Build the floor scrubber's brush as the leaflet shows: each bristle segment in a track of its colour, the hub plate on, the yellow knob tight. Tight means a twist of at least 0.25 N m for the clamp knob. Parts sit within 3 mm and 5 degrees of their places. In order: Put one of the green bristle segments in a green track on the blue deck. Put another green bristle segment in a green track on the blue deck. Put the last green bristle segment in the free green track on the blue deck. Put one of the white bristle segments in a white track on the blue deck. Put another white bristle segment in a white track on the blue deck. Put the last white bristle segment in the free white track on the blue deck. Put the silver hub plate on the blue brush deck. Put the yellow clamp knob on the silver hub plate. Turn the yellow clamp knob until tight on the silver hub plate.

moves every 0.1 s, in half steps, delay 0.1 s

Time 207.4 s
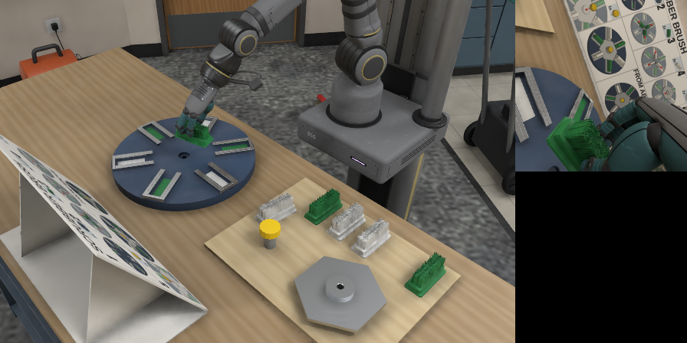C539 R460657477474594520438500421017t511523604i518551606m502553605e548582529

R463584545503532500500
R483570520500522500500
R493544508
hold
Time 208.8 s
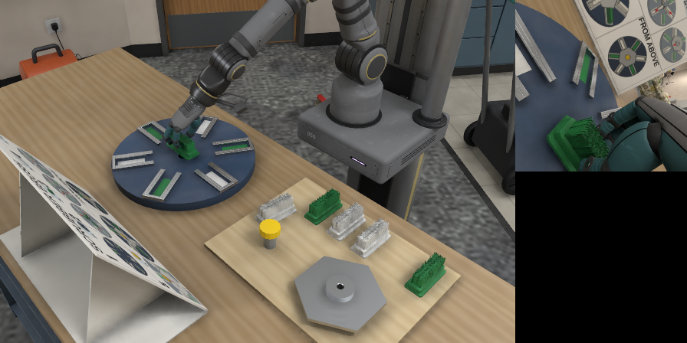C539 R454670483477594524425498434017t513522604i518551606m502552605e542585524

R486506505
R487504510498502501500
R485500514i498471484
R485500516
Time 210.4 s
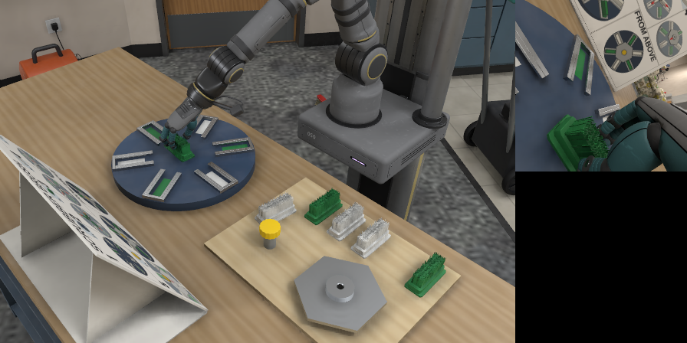C539 R452671483476594523424496436017t514522604i518551606m505552605e541585522

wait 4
R500500497
hold
hold
hold
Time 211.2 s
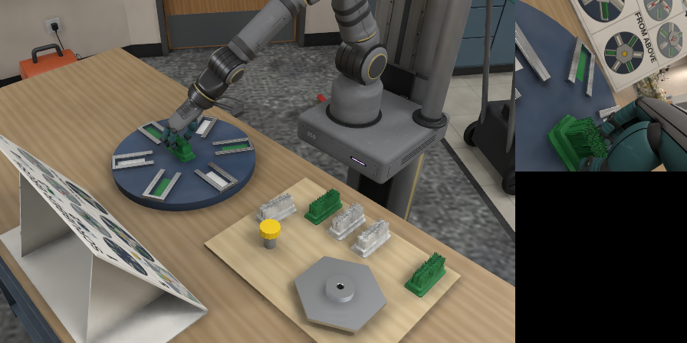C539 R453671483476594523424496436017t514522604i518551606m505552605e541585522

hold
R498500501502496499500
R497500502503492498500
R496500505503488498500
R496500505503486498500
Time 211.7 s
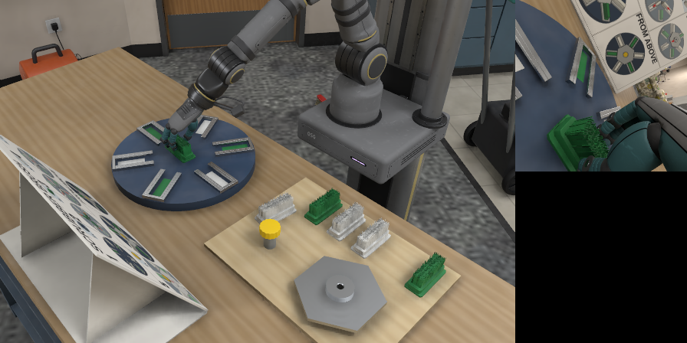C539 R452671483476594523425497434017t514522604i518551606m505552605e541585523

R495500506
R493500508
R490502510
R487500512
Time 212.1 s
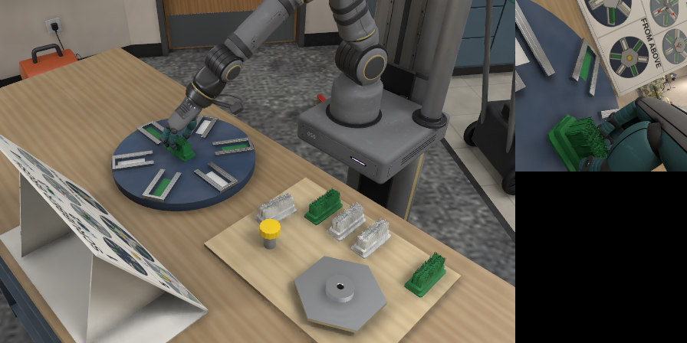C539 R452671484476594523429499430017t514522604i518551606m505552605e539586525

R485500514
R485500514
R490500510
hold
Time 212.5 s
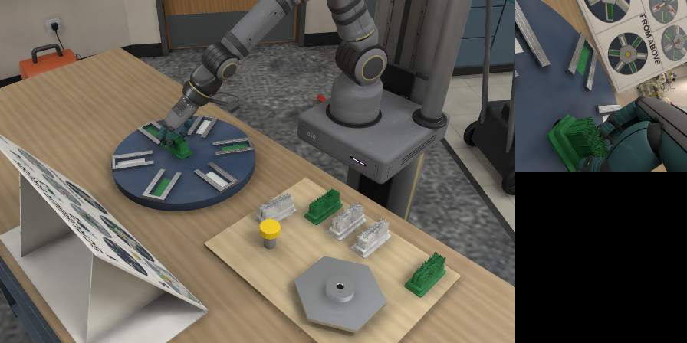C539 R450671486476594523429499430017t514522604i518551606m505552605e538586526

hold
R498502501
hold
hold
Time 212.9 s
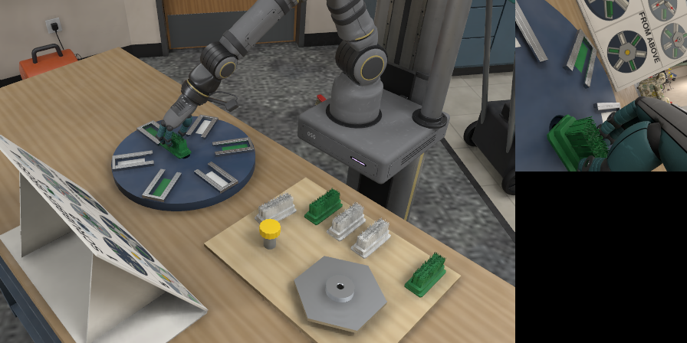C539 R449671487476594523429499430017t514522604i518551606m505552605e537586526

R492500509
R482500519
R468500534
R458500544
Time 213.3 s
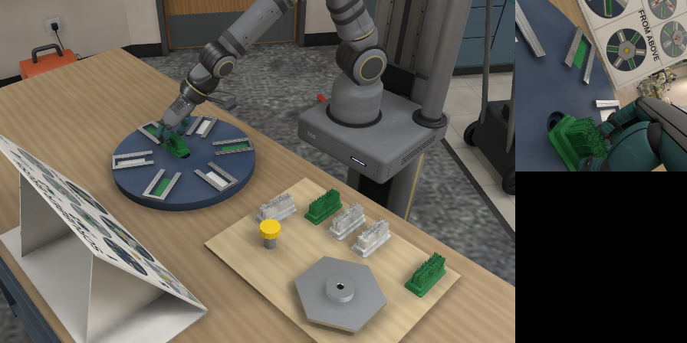C539 R448671488476594523429499430017t514522604i518551606m505552605e537586527

R451500551
R451500554
R454500549
R463500540
